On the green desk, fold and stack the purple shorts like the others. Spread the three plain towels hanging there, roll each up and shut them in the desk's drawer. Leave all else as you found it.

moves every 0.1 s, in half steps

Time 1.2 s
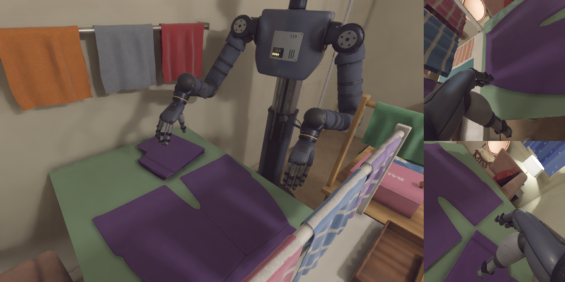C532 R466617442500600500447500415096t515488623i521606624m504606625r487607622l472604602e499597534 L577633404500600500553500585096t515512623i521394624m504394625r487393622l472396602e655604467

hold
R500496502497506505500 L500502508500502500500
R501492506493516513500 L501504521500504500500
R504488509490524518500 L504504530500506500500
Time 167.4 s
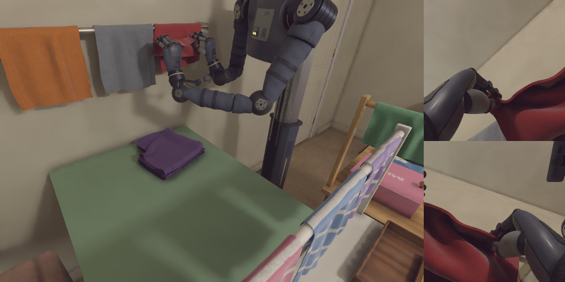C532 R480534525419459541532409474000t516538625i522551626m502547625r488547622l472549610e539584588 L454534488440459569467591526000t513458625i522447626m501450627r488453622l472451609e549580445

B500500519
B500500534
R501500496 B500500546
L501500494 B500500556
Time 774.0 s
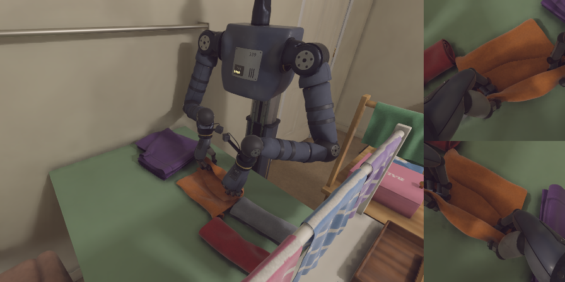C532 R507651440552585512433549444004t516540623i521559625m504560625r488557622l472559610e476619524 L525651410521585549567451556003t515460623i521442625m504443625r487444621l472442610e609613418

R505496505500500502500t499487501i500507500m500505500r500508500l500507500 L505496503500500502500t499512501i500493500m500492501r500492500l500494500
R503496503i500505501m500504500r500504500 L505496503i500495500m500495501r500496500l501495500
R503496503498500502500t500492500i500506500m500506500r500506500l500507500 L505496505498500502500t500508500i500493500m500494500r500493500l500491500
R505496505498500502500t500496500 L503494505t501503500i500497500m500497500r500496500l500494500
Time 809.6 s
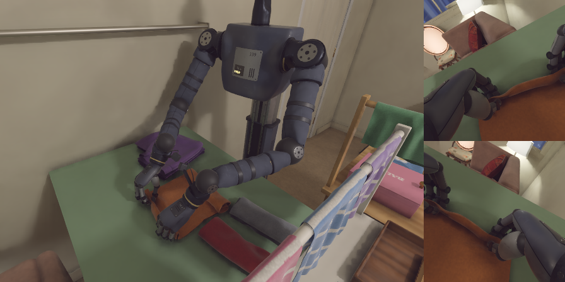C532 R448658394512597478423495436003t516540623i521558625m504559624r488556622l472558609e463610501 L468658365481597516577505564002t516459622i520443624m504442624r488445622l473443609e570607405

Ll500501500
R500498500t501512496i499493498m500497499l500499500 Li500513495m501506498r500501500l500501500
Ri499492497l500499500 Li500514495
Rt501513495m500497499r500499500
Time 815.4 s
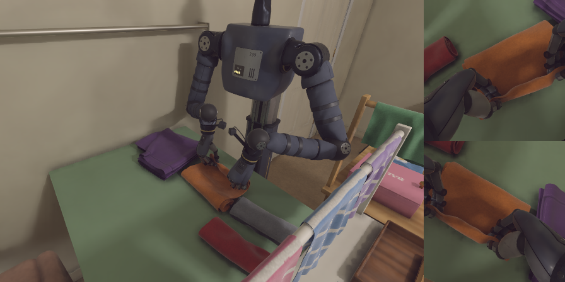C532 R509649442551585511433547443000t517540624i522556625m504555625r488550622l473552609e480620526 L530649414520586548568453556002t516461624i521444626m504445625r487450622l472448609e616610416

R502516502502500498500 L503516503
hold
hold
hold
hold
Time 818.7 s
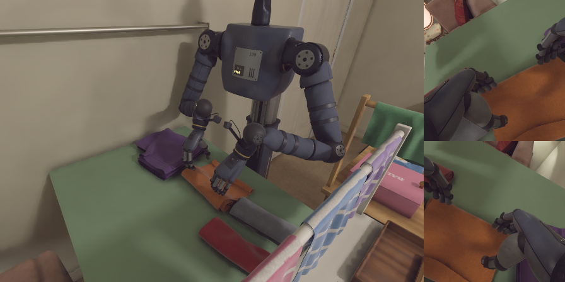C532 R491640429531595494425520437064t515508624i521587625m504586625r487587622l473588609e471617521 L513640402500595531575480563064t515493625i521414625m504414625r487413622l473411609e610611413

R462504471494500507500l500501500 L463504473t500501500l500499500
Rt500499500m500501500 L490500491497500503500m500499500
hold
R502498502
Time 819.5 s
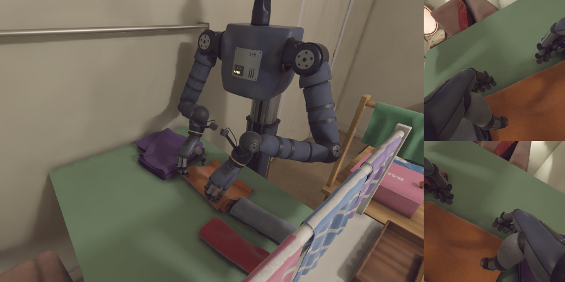C532 R487646426526596490424514436069t515505624i521589625m504589625r487590622l473589609e470617522 L510647399495596528576486563070t515496625i521411625m504411625r487410622l473411609e609612414

R500538502495500505500t500499500 L500538502495500505500t500501500
R498534500 L498532500
R498528500502502500500 L498528500500500500500
R498524500502502498500 L500524500502500498500
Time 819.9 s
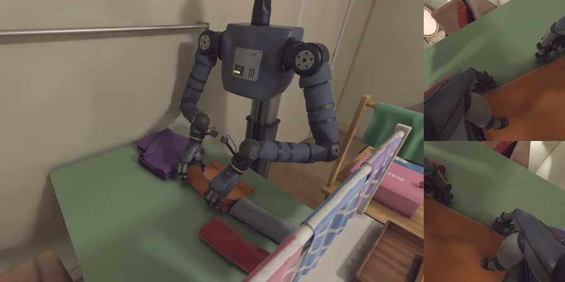C532 R487653426525596490424513437070t515504624i521589625m504589625r487590622l473589609e472617524 L509653399494596526576487563070t515496625i521411625m504411625r487409622l473411609e610613417

R500520500503500497500 L500520500503500497500
R500514500 L500514500
R500508498500500498500t500501500i500499500r500497500l499500500e495498497 L498508500502500498500t500497500i500502500m500502500r500503500l499499500
R500506500503500497500t500506500i499497500m500499500r500494500l500497500 Lt500496500m500501500
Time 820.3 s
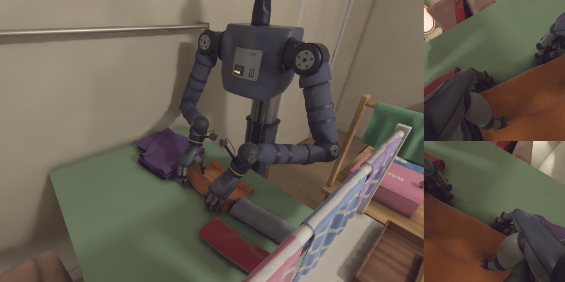C532 R487656426527596491424515437069t515505624i521589625m504589625r488589622l473587610e472617524 L509656399496596528576485563068t515495625i521412625m504411625r487411622l473411609e609613417

R500502502t500503500i500496500m500497500r500498500l500499500 L500502500500500498500t500498500i500503500m500503500r500503500l500501500
Rt500503500i500498500m500498500r500495500l500499499 L502500500501500496500t500498500m500501500r500506500l500504500
R503502503502500498500t500508500i500495500m500496500r500496500l499500499 L503500503503500497500t500491500i499505500m500503500l500505500
R505502503503500497500t501515499i500492500m500495499r500495500l499500498 L503500503t501483499i499508500m500505500r500505500
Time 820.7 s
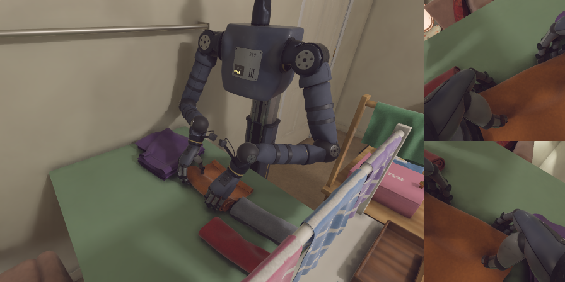C532 R487656426528596492424517437058t515512624i521584625m504586625r488583622l474581611e471617524 L510656400498596529576483563058t515488625i521416625m504414625r487417622l473416610e608613417

R505500503t501518498i500490499m500494499r500496500l499500498 L505500503502500498500t501483498i499509499m500506499r500504500l500502500
R505500505501500496500t501516497i500490499m500492499r500494500l499497498 L505500505t501485498i500510499m500508499r500506500l500505500
R505500505503500497500t500513498i500491499m500492500r500492500l499494499 L503500503502498498500t500488498i500510499m500509499r500508500l500508500
R503500503i500492500m500492500r500492500l500493500 L503500503503500497500t500492499i500508500m500508500r500508500l500508500
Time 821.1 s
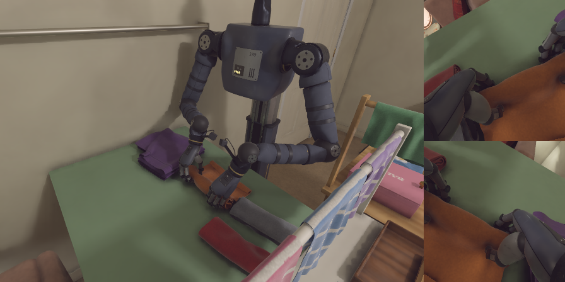C532 R488656427530595494425520437031t516529622i521573625m504577624r488576622l472577609e472617524 L511656400498595531575481563030t516471623i521428625m504424624r487424622l472423609e609613417

R502500500500500498500t500505500m500494500r500494500l500494500 L503500503t500496499m500506500r500508500l500507500
R502500502500500500500t500502500m500496500r500494500l500495500 L503500503500500500500t499500500i500503500m500504500r500507500l500506500
R503498503500500502500t499498501i500498500r500495500l500495500 L503500503498500502500r500505500l500505500
R503498503497500503500t499497501m500498501r500495500l500496500 L504498501497500503500t499503501i500501500m500501501r500501500l500502500
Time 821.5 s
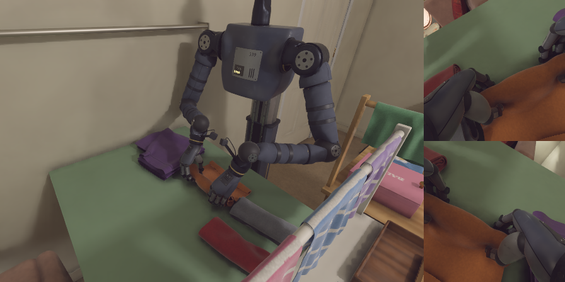C532 R489656428530595493425519437028t516528623i521571625m504572624r488569622l472570609e472617524 L511656401498595530576481563026t516471623i521431625m504429624r487432622l472430610e609613417

R503496503497500503500t499498501i500498500l500497500 L503496503497500503500t499506502i500499501r500497500l500497500
R503494503497500503500t500501500m500498500l500498500 L503494503497500503500t499507502
R503494503497500503500i500498500r500498500l500498500 L504494501497500503500
Ri500498500m500498500r500498500 L502496500t500502500
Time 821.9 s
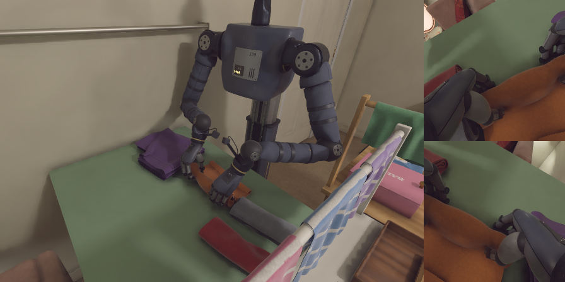C532 R490655428527596491424516437028t516526624i521569625m504570625r488566622l472567609e472617525 L512655401496596529576484563033t515478625i521430626m504429625r487429622l472427610e612613418

Lt500500499
Rr500498500l500499500 Lt500499500
hold
Rt499501500l500499500
Rt500505499i500497499m500499499 Lt500494500i500507500m500505500r500505500l500504500
R502498500498500502500t500507499i500496500m500498500 L502500502498500502500
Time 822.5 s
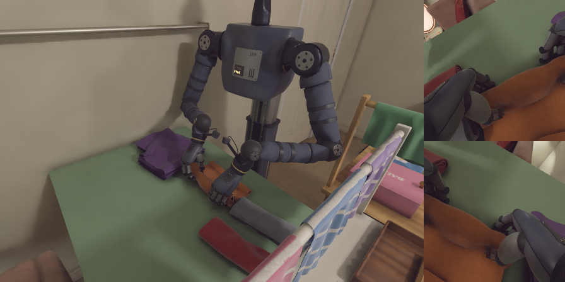C532 R489655428527596491424516437027t516526624i521568625m504569625r488564622l472566609e472617525 L512655401496596529576484563030t515476625i521431626m504430625r487430622l472428610e612613418

R502498502m500498500 L502498502t500494500i500507500m500505500r500505500l500505500
R502498502498500502500i499497500r500498499l500499500 L503498503498500502500t500494500i500507500m500505500r500505500l500505500
R502498500t500506499i499496499m500498500r500497499l500497500 L502498500i500508499m500505500r500505500l500506500
R502498500499500504500i500496499m500497500 L502498500498500502500t500493499i500509499m500505500r500506500l500506500
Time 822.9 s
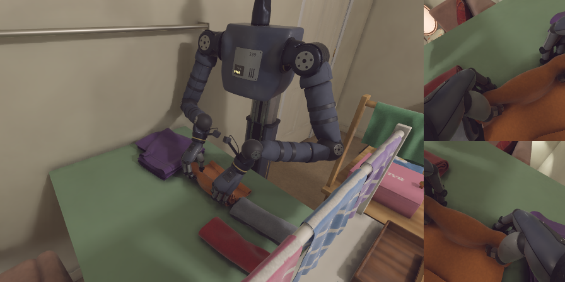C532 R490655428526596490424514436021t516530624i521566625m504567625r488563622l472565609e473617526 L512654402495596527576487563018t515471625i521439626m504436626r487437622l472434610e613613419

Ri500496499r500498500 L500498500497500503500t500492499i500509499m500506500r500506500l500506500
R500498500498500502500i500496499r500498500 Lt500497499i500508499m500506500r500506500l500506500
R500496502498500502500t500506498i500496499m500498499r500498500l501499500 L500498500500500502500i500504498m500506499r500506500l500506500
Rr500498500 L500498500500500502500m500507499r500506499l500506500
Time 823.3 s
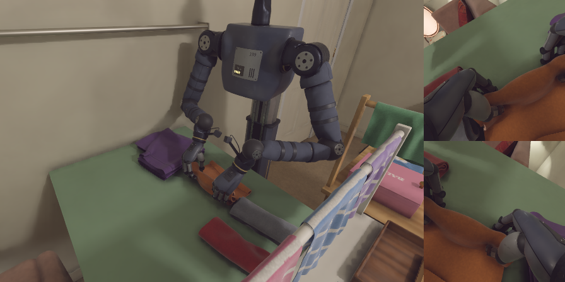C532 R490654428524596488424511436019t515531624i521565625m504565625r488562622l472563609e473618527 L512654402493596526576489563015t515473625i521443627m504442626r487443622l472442610e614612419

R498494500498500502500t500506499 L500494500500500502500i500502499m500507499r500507499l501506500
R498488498 L498486498498500502500r500506500l501506499
R498478498500500502500 L498476498497500503500i500502500m500507499r501506500l501505499
R497466497499500504500l500499500 L497468497i500502499m500508499
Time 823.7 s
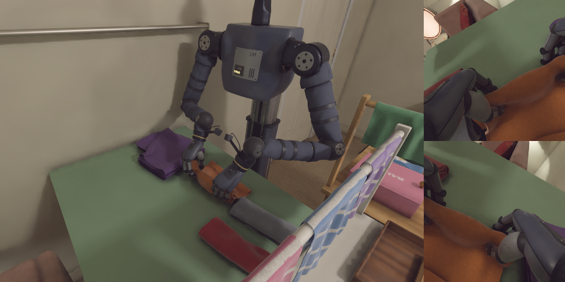C532 R489651428523597488424510436018t515531624i521565625m504565625r487561622l473562609e473617526 L512651401491597524577491564015t515474625i521442626m504446627r487450622l473450609e614612419

R495460497497500503500i500496500r500498500 L497462497498500502500m500506499
R495460497m500498500 L495460497498500502500t500486497i500507498m501504497
R495460495497500503500e489496485 L493460494497500503500t501479495i499510497m501505496
R494460492495500505500t500507499i499495499m500497500l500499500e487496485 L492458492497500505500t501474493i499512496m501507496
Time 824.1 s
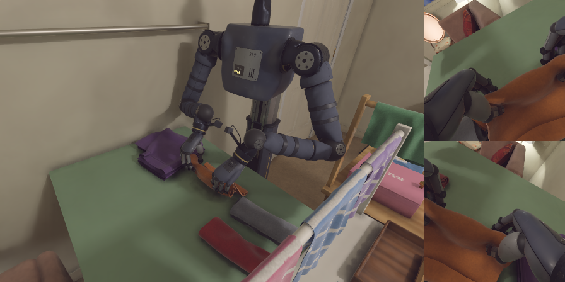C532 R488642427520597485424506436018t515531624i521564626m504564625r487560622l473561609e471617524 L511642400489597522577494564012t516473625i521444626m504446627r488452622l473451609e613612417

R490458491494500507500t500507498r500498499e489496485 L490456491494500507500
R486456491494500507500m500497499l500499500 L488456491494500507500i499511496r500502499
R484454488494500507500t500508498i500494499r500497499l500499500 L486456489494500507500m500509496
R483456486494500507500l500499500 L483456484494500507500i499512496
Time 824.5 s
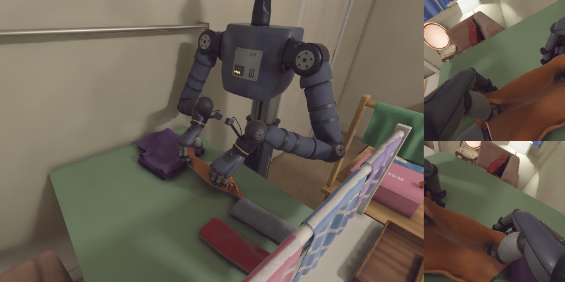C532 R485633425515597481423500436017t515532624i521564626m504563625r487559622l473560609e469616520 L508633398484597518577501564011t515471625i521444626m504446627r487451623l473451609e611611414

R481458483494500507500 L481458483494500507500
R479460483494500507500m500497499l500499500 L479460483494500507500t502477493m501510496
R478464481494500507500 L477464483494500507500
R476468480496500507500 L476466480495500505500
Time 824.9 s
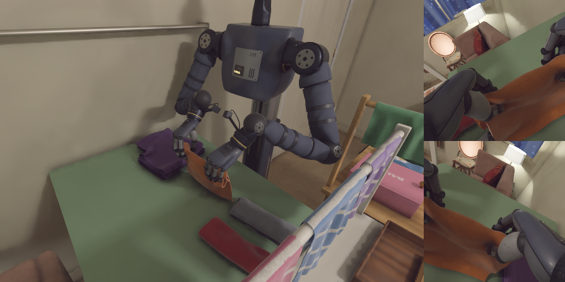C532 R481624421510597477424493436016t515532624i521563626m504563625r487559622l473559609e466615515 L503624394479597514577508564010t515470625i521444626m503446628r487451622l473451609e606611411

R472470477497500505500i500494498 L474470478497500505500t502476492i499513495m502510495
R471472475495500505500e480486479 L471472475497500505500
R467474474495500505500e478484481 L467474472495498505500
R465476474495500505500 L465474472495498505500
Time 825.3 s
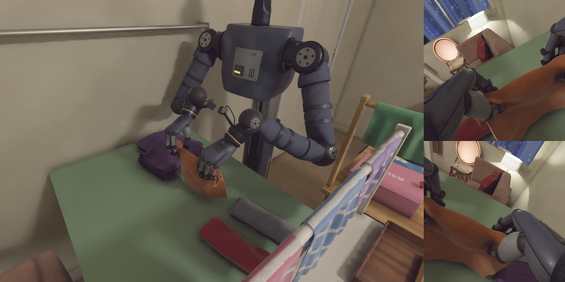C532 R474617415506596474424488436016t515532624i521563626m504563625r487559622l473559609e462612510 L496617388475596511576512564010t516470625i521444626m504446628r487451622l473451609e599610407

R464476471495500505500 L464476469495500505500
R462478467495500505500 L460478468495500505500t501477493
R469484474497502505500 L469484474497500505500
R484492488 L487494487
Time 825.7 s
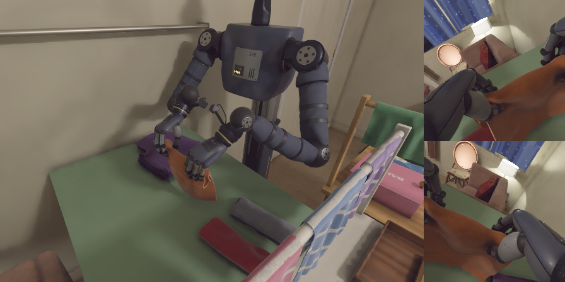C532 R466613408503596471424483437016t515532624i521563626m504563625r487559622l473559609e460609506 L488613382472596508576517563010t516470625i521444626m504446628r487451622l473451609e591608403

hold
hold
hold
hold
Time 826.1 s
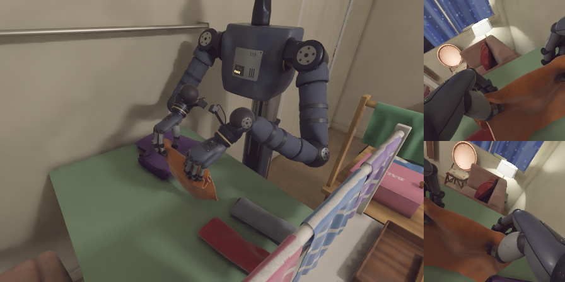C532 R465613408502596471424483437016t515532624i521563626m504563625r487559622l473559609e459609506 L488613381471595508576517563010t516470625i521444626m504446628r487451622l473451609e591608403

L500500500
hold
hold
hold
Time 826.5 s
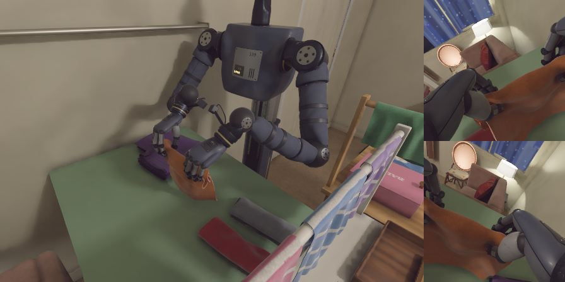C532 R465613408502596471424483437016t515532624i521563626m504563625r487559622l473559609e459609506 L488613381471595508576517563010t516470625i521444626m504446628r487451622l473451609e591608403

hold
R500500500
hold
hold
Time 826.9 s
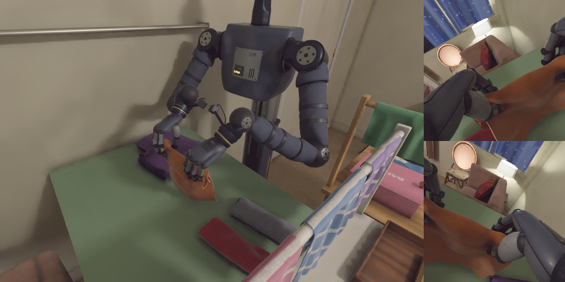C532 R465613408502596471424483437016t515532624i521563626m504563625r487559622l473559609e459609506 L488613381471595508576517563010t516470625i521444626m504446628r487451622l473451609e591608403

hold
hold
hold
hold
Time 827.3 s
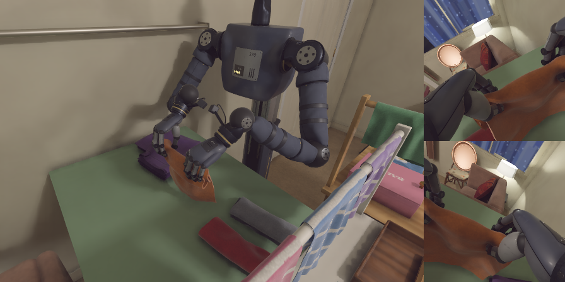C532 R465613408502596471424483437016t515532624i521563626m504563625r487559622l473559609e459609506 L488613381471595508576517563010t516470625i521444626m504446628r487451622l473451609e591608403

hold
hold
hold
hold
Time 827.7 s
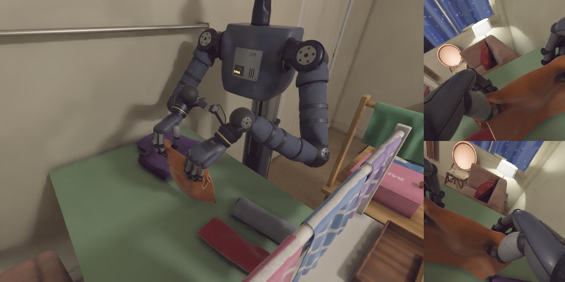C532 R465613408502596471424483437016t515532624i521563626m504563625r487559622l473559609e460609506 L488613381471595508576517563010t516470625i521444626m504446628r487451622l473451609e591608403

hold
hold
hold
hold
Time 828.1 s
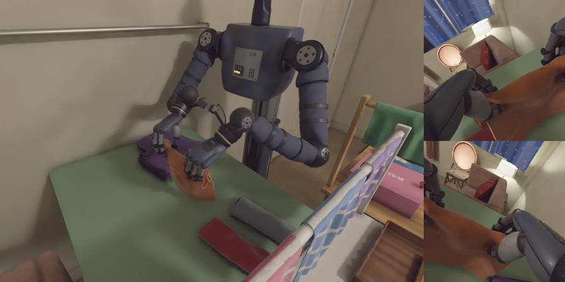C532 R465613408502596471424483437016t515532624i521563626m504563625r487559622l473559609e459609506 L488613381471595508576517563010t516470625i521444626m504446628r487451622l473451609e591608403

hold
hold
hold
hold
hold
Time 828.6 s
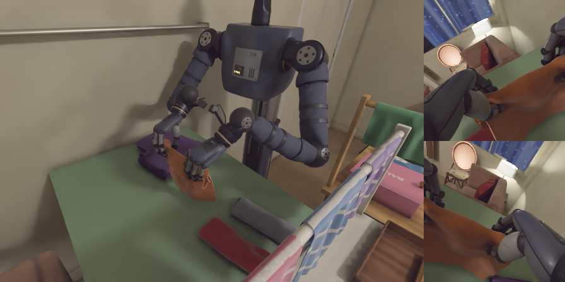C532 R465613408502596471424483437016t515532624i521563626m504563625r487559622l473559609e459609506 L488613381471595508576517563010t516470625i521444626m504446628r487451622l473451609e591608403

hold
hold
R500504500494500507500 L498504500494500507500
R498508498489500514500 L498508498489500514500
R498508500486498515500 L498508500486500515500
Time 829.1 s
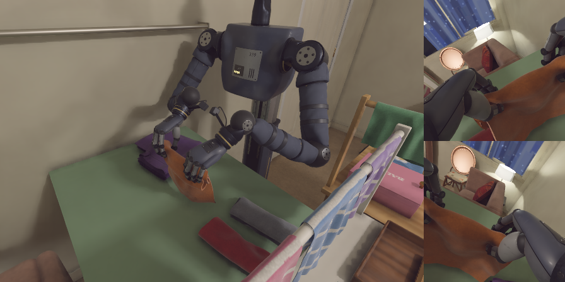C532 R465614408498594467425476438016t515532624i521563626m504563625r487559622l473559609e460610508 L487614381467594504575524562010t516469625i521444626m504446628r487451622l473451609e594610405

R498508500486498515500 L498508500486500515500
R497510497486500515500 L498510498486500515500
R497512497486502515500e501504521 L499510496486500515500
R498510498488500516500 L497510497486500515500
